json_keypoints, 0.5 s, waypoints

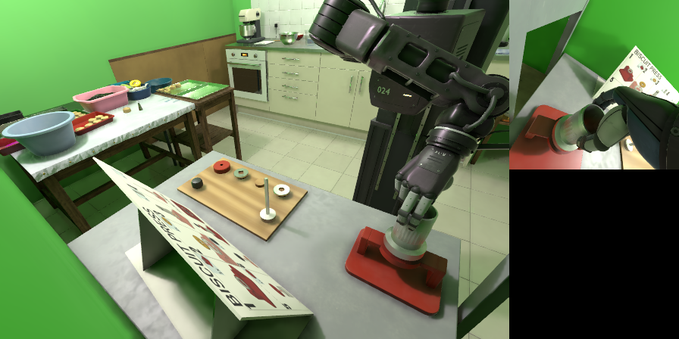R 402 205 1004, 0 0 -100, 100 -4 0, 48, tips 13 8 105, 21 69 105, 6 69 106, -8 36 47, -18 35 43. Base. Camera 789 268 1327, -47 -66 -58, -78 62 -7
{"arm": {"points": [401.9, 205.0, 1123.7, 368.0, 206.4, 1003.6, 436.0, 203.5, 1003.7], "thumb": [13.5, 8.5, 104.6], "index": [20.5, 69.3, 105.5], "middle": [5.5, 68.9, 105.9], "ring": [-8.3, 36.0, 47.0], "little": [-18.4, 35.1, 42.6]}, "base": [0.0, 0.0, 0.000]}

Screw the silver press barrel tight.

{"arm": {"points": [402.3, 205.5, 1123.0, 364.9, 190.6, 1003.2, 438.8, 219.9, 1002.9], "thumb": [12.4, 3.5, 104.6], "index": [20.5, 75.4, 105.5], "middle": [5.5, 76.0, 105.8], "ring": [-8.2, 33.3, 52.5], "little": [-18.4, 33.5, 47.8]}, "base": [0.0, -0.1, 0.000]}
